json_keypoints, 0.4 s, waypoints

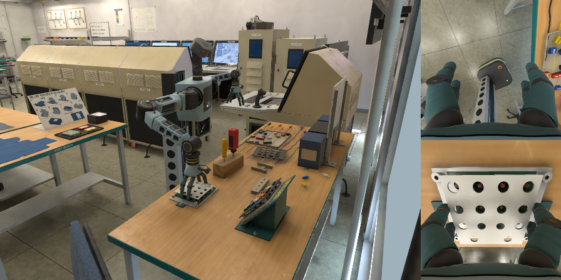R 206 -588 30, 1 0 -100, -28 -96 -1, 112, tips 19 -73 126, 19 74 126, -19 74 126, -19 -74 126. L 201 469 198, 0 0 -100, 86 -50 0, 112, tips 19 66 131, 19 -66 131, -19 -66 131, -19 66 131. Base. Camera 589 -1694 703, -25 90 -35, 97 26 -1
{"right": {"points": [204.1, -588.8, 150.1, 223.9, -525.0, 30.6, 187.5, -651.6, 29.6], "thumb": [18.6, -73.0, 126.3], "index": [18.6, 73.8, 126.1], "middle": [-18.6, 73.8, 126.2], "ring": [-18.6, -73.6, 125.9]}, "left": {"points": [200.8, 468.6, 317.6, 257.7, 436.0, 197.5, 143.9, 502.2, 197.7], "thumb": [18.6, 66.1, 131.1], "index": [18.6, -66.1, 131.0], "middle": [-18.6, -66.1, 131.0], "ring": [-18.6, 66.1, 131.0]}, "base": [0.0, 0.0, 0.000]}

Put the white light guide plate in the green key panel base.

{"right": {"points": [203.9, -588.5, 138.1, 223.9, -525.0, 18.6, 187.5, -651.6, 17.7], "thumb": [18.6, -74.2, 125.3], "index": [18.6, 74.9, 125.0], "middle": [-18.6, 74.7, 125.1], "ring": [-18.6, -74.7, 124.9]}, "left": {"points": [201.3, 468.6, 317.4, 258.1, 435.9, 197.3, 144.3, 502.2, 197.6]}}
